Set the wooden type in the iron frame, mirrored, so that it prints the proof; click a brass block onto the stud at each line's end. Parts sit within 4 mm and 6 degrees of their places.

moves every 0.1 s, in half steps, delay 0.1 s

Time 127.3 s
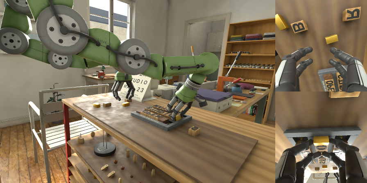C512 R549561417470590532426500432040t518473646i518528647m482510641r482492641e498500364 L485555461502600497589500545045t518531647i518469647m482469646r482531646e414504431

R495462502t501498500i500502500m500515504r500484505 L436502499494552499500
R484468510497500497500t501499500i500499500m500513504r500485504 L436502499494552499500
R471484524495498496500m500508503r500490503 L437502502494550499500e466498489
R453492544493498492500m500505501 L437500502495550502500e472506489
R435498560489498491500r500497501 L438498500495552502500e475504488
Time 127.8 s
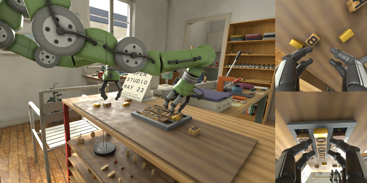C512 R546554420472591531427500432044t519470646i518530647m482526646r482474646e495499365 L467555461501600490600499498046t518531647i518469647m482469646r482531646e402503427

R423500572487496490500m500502500r500498500 L436500499494552504500e475502488
R418500577488496488500 L436502499494552504500e477500487
R417500576488496488500 L441506499494548504500e479498488
R418500577488496488500 L448510498496544505500e482498487
R419502575488496488500 L463514499497532503500e486502491
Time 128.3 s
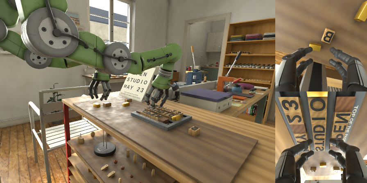C512 R526555439481596519429500430043t519470646i518529647m482529646r482471646e483502373 L451556461493599487588500452046t518531647i518469647m482469646r482531646e394503423

R419502575488496488500 L476514500497520501500
R418500577488496488500 L487508499499510502500
R419502575489496486500 L496502498
R424506571489496486500
R431510565490496489500
